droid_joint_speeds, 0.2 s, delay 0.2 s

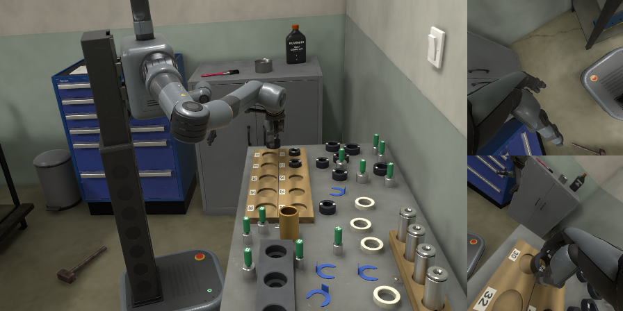R joints 4 79 -17 136 86 -54 -23, 425 -205 930, 0 0 -100, 39 92 0, 43, tips 17 16 124, 26 74 124, 6 76 124, -13 42 57. L joints -32 18 -8 132 8 -100 8, 239 316 776, -62 9 -78, -78 -5 62, 96, tips 17 13 122, 29 -106 123, 6 -107 125, -18 -107 121. Torso joints 673. Base. Camera -12 -1564 1543, 19 89 -42, 97 -24 -8

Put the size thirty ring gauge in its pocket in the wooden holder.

[-0.01, 0.00, -0.03, 0.02, -0.05, 0.01, 0.01, 0.71, 0.000, 0.000, 0.000, 0.000, 0.000, 0.000, 0.000, 0.000, 0.000, 0.000, 0.000, 0.000, -0.01, 0.00, 0.00, 0.00, 0.00, 0.00, 0.00, 0.00, 0.000, 0.000, 0.000, 0.000, 0.000, 0.000, 0.000, 0.000, 0.000, 0.000, 0.000, 0.000, 0.000, 0.000, 0.000, 0.00]
